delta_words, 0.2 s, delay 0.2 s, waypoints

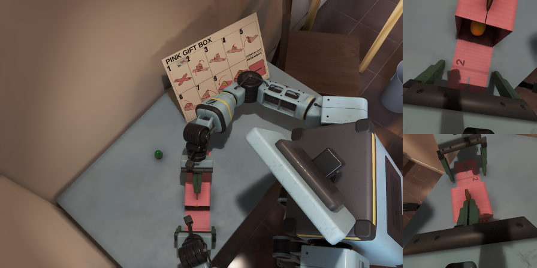R -58 1239 359, -2 72 -70, -100 -1 2, 2. L -64 1302 223, 1 86 51, 100 1 -2, 110. Base. Camera 1321, -3 91 42, 100 4 0

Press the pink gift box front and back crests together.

R up 2 away 10 tipnear 7 close 2 L left 1 up 1 near 66 tipaway 13 B500500500
